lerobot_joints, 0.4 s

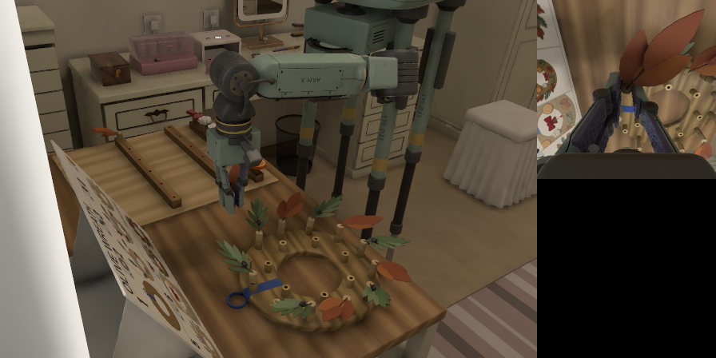R joints -63 113 87 85 68 95 -96, 746 168 144, -1 0 -100, -95 30 1, 14. Torso joints 590. Base. Camera 1293 723 672, -65 -55 -52, -67 74 5
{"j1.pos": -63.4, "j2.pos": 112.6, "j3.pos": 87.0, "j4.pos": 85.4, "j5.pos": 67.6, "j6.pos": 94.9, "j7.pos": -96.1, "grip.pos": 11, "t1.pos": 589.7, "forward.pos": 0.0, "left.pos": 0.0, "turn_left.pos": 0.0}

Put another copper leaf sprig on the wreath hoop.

{"j1.pos": -64.4, "j2.pos": 112.6, "j3.pos": 93.2, "j4.pos": 79.3, "j5.pos": 67.5, "j6.pos": 91.5, "j7.pos": -121.2, "grip.pos": 0, "t1.pos": 589.7, "forward.pos": -0.2, "left.pos": -0.1, "turn_left.pos": 0.0}
